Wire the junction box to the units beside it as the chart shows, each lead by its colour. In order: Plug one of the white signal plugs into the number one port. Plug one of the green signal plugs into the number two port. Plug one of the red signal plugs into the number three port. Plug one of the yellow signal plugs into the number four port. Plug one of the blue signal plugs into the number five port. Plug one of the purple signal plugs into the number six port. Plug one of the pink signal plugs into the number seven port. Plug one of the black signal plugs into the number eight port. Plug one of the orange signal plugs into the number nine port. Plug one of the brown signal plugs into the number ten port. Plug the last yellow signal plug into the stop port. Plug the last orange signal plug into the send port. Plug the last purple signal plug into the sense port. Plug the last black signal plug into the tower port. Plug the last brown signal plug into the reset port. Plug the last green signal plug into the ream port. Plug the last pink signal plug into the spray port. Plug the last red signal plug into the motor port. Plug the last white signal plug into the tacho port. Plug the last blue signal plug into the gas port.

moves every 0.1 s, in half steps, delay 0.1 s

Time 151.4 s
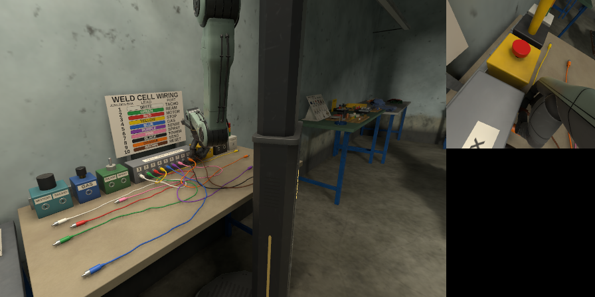C518 R455605536460588477569546556000t521550626i524576629m508554576r487552568e489547448

R503498495
R503498495
hold
hold
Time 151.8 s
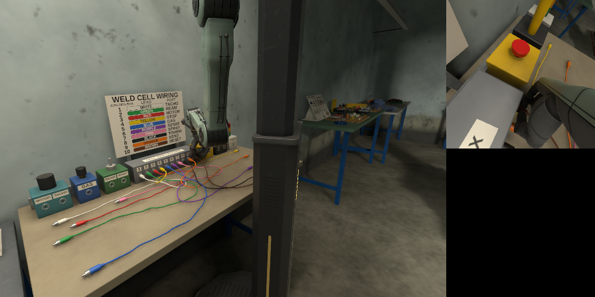C518 R455605535460588477568546557000t522549627i524576629m508554576r487552568e489547447

R499500497t501507497i501493498
R498500499t500501500i500499500
Rt500499500i500501500
R497500501
Rt500499499i500501499
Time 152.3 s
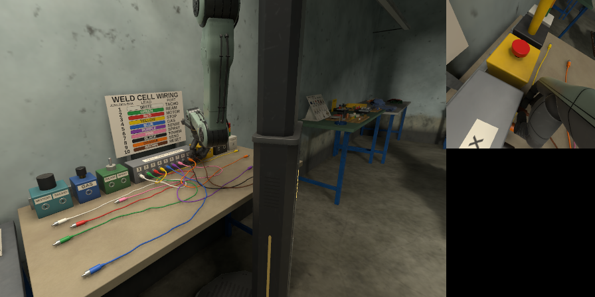C518 R455605535460589477569546556000t522548627i523578630m508554576r487552568e489547447

R501498503t500499500
R514482508t500494501i499504500m500500501r500500501
R529464519501502498500t501485503i499509501m500499506r500498505
R551458536505512496500t500485501i499507501m500498509r500499506
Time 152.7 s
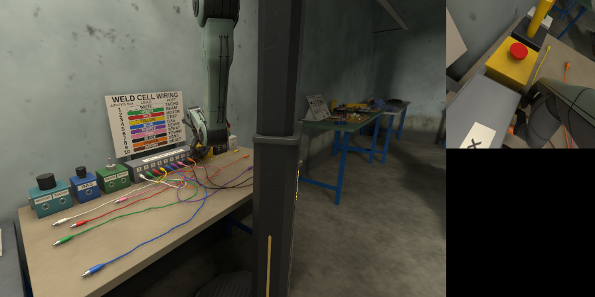C518 R457602537460589477569546556004t522544628i523581629m508554577r487552568e489547448

R573460550508522493500i499503500m500498509r500499506
R582468558512532491500i500499500m500500507r500499506
R584478562515540486500t500498500i500498500r500498505
R584488562514542483500i500497500m500501503r500498504
